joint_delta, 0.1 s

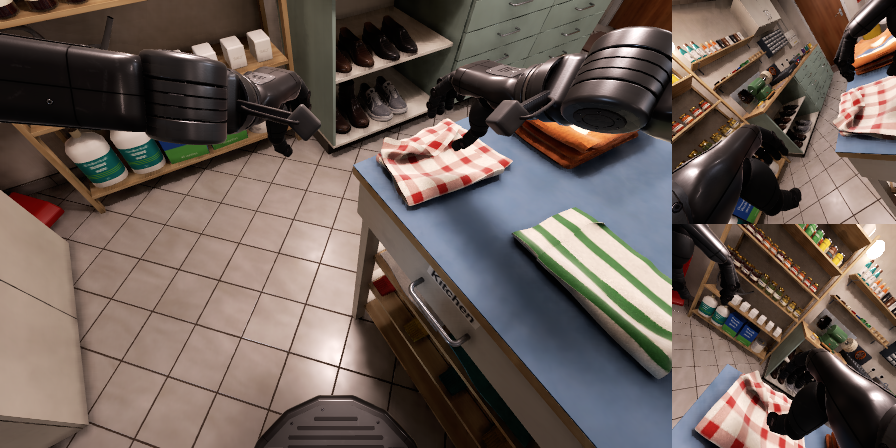R joints 113 61 -104 118 61 -41 46, 533 -175 988, 29 14 -95, 84 44 32, 50, tips 15 15 124, 21 79 125, 4 80 125, -12 80 122, -28 81 110. L joints 124 37 -116 121 46 -52 87, 522 63 988, 30 -11 -95, -89 31 -32, 50, tips 15 -15 125, 21 -79 125, 4 -80 126, -12 -80 122, -27 -82 109. Torso joints 229. Base. Head 0 49. Camera 121 -1 1306, 58 0 -81, 0 -100 0

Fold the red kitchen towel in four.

R507530485476600532366499t500501500i500500500m500499500r500500500l500500500 L486428524488523442546499t500499500i500500500m500500500r500501500l500501500 B500500500 E500499
